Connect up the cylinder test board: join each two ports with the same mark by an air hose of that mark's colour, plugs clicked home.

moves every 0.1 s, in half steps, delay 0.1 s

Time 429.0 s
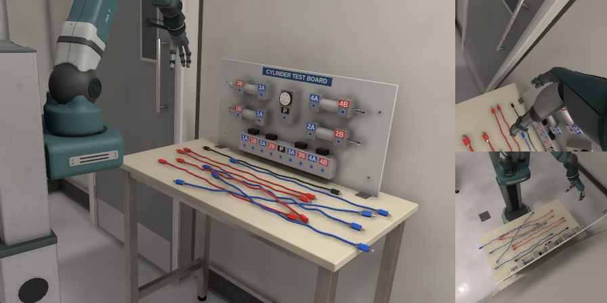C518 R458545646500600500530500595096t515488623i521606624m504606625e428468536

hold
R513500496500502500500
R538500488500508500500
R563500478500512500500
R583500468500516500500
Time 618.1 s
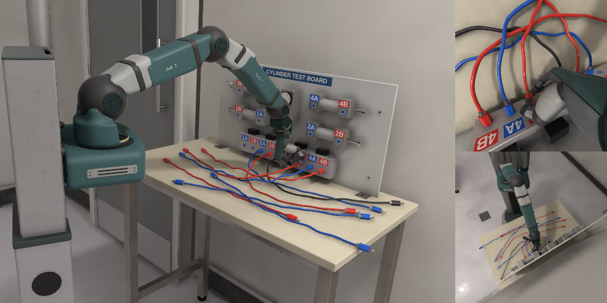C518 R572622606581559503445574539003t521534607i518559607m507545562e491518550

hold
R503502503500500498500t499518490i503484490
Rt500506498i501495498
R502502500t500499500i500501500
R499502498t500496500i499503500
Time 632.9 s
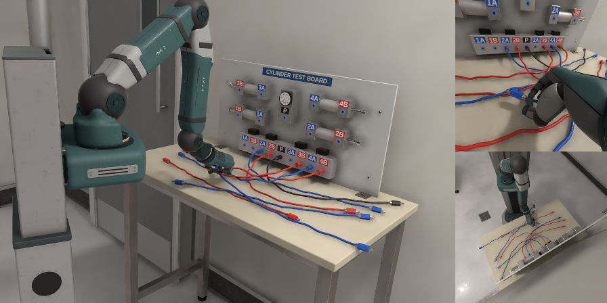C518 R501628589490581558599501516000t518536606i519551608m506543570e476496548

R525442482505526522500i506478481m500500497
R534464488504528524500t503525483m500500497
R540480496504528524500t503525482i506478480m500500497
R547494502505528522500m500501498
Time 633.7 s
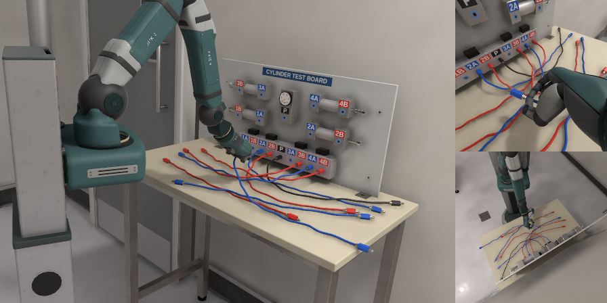C518 R516613588490572568592533478000t518536607i519551608m506544563e471484536

R562520516505530522500t503526481
R564522516505530522500
R565524519503530521500
R570524524503530519500
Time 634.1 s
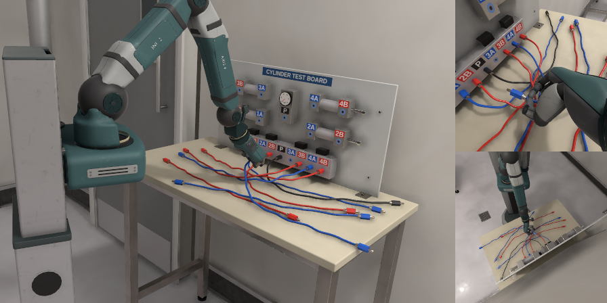C518 R529617592494569573578548461000t518536607i519551609m507545563e477490538

R575522529503530519500
R576518536502524515500
R572514541501518511500
R556506539502510507500
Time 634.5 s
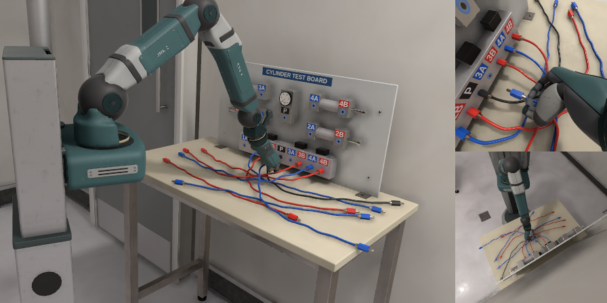C518 R544621599499566575562559448000t518536607i519551609m507545563e484499542

R539502533501504502500
R522498520
hold
hold
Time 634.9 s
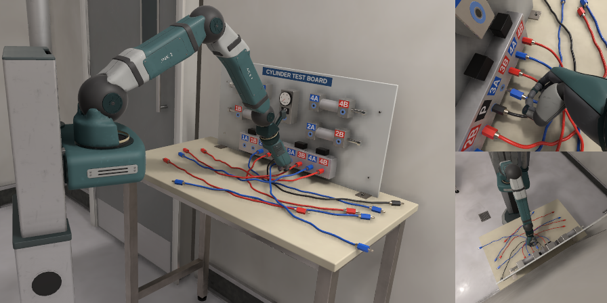C518 R553622606500566575557561446000t518536607i519551609m507545563e488505544

R500500500
hold
hold
R503504505498498500500
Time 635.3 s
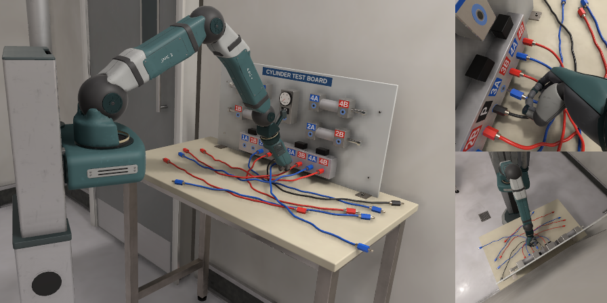C518 R553622605501566575557561446000t518536607i519551609m507545563e488505544

R506508508498494500500
R508508508
R506506508
R506502508
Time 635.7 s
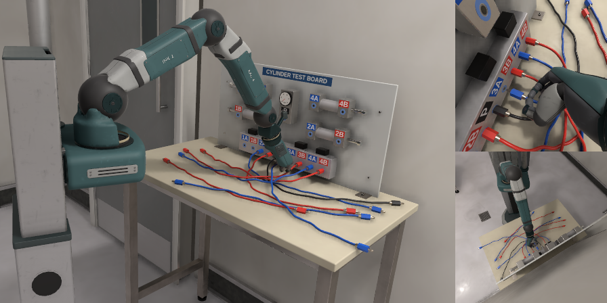C518 R555624606499567574559561446000t518536607i519551609m507545563e488507545

R506502510
R508502510
R508502510
R507500512
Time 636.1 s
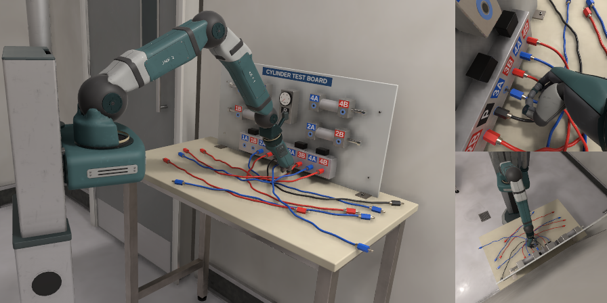C518 R555624607499567574558561446000t518536607i519551609m507545563e489508545

R507498512
hold
hold
hold
hold
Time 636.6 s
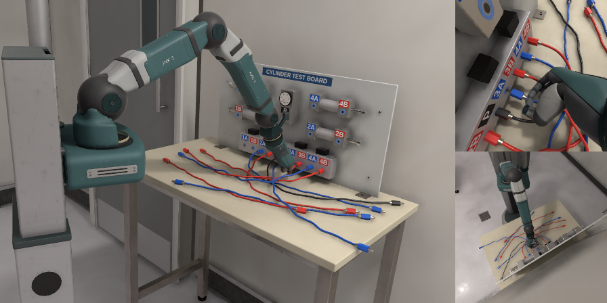C518 R556624608499567574558561446000t518536607i519551608m507545563e489509546

R501498504
R494496499
R491494494
R489492493
R491494496
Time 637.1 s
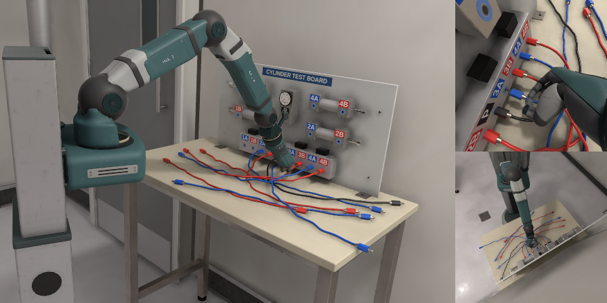C518 R555624607499567575559561446000t518536607i519551608m507545563e489507545

hold
hold
R498500500500500500500
R498500500
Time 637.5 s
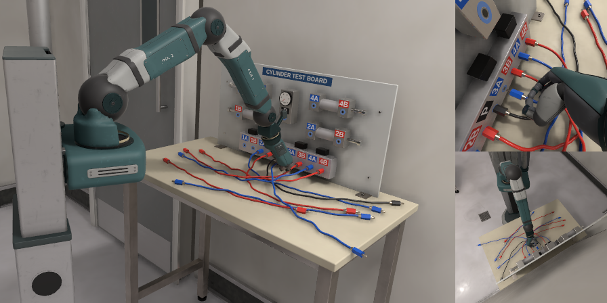C518 R554623606499567574559560447000t518536607i519551609m507545563e488506545

hold
R500502502
R503500503
R505498505
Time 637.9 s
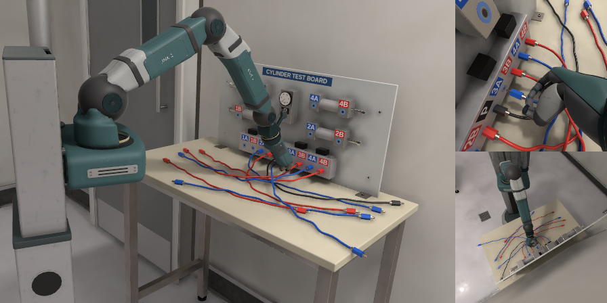C518 R554623606499567574559560447000t518536607i519551608m507545563e488506545

R506500508
R506502508
R506502510
R508500510
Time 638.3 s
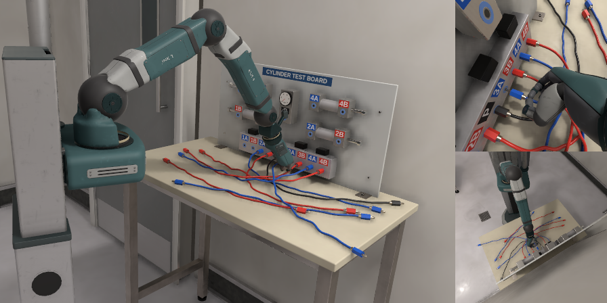C518 R555623607499567574559561446000t518536607i519551608m507545563e488507545

R508500510
R508500510
hold
hold
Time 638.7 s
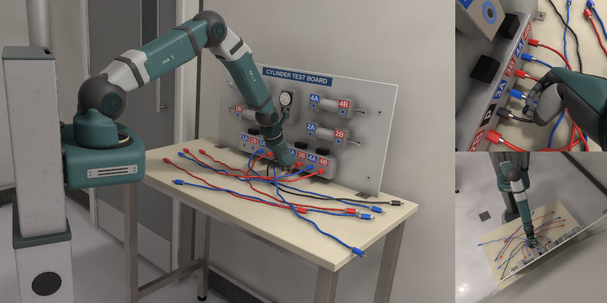C518 R556623608499567574558561446000t518536607i519551609m507545563e489508545

hold
R504498509500510506500
R504500509502522515500
R504502509501528519500
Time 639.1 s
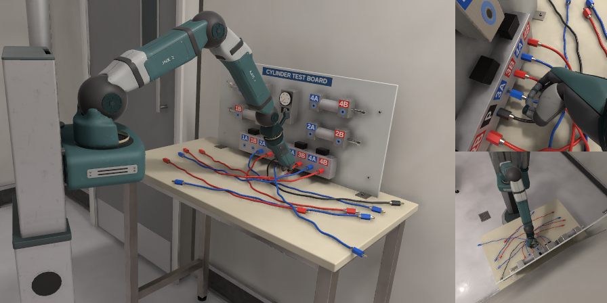C518 R556623608500566575556562445000t518536607i519551608m507545563e489509545

R502504509501530521500
R502502509499530520500
R502502509497528520500
R506500510499518512500
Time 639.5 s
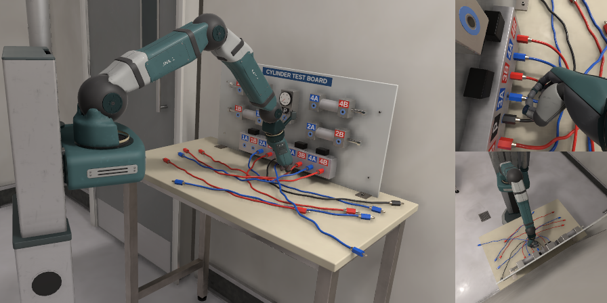C518 R557623609506567574534569436000t518536607i519551609m507545563e489510547

R509502513
R513502516500502502500
R516502518
R517500521
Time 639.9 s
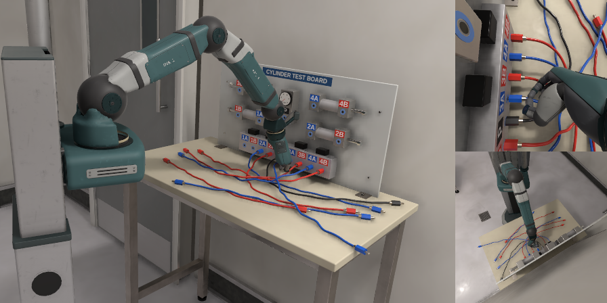C518 R557623609508568573525569433000t518536607i519551608m507545563e490512548

R521500524
R519500521
R523500524
R526500527
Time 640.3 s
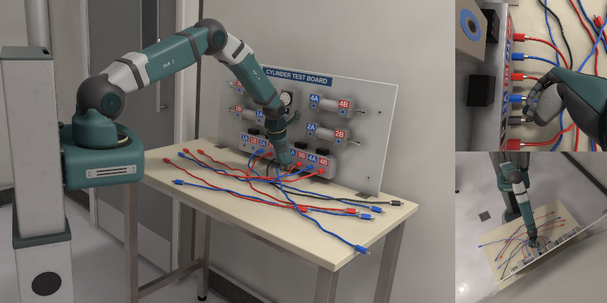C518 R558623610508568573524569432000t518537607i519551608m507545563e490514548

R530500530
R533500533t504525482
R537500534
R537502534
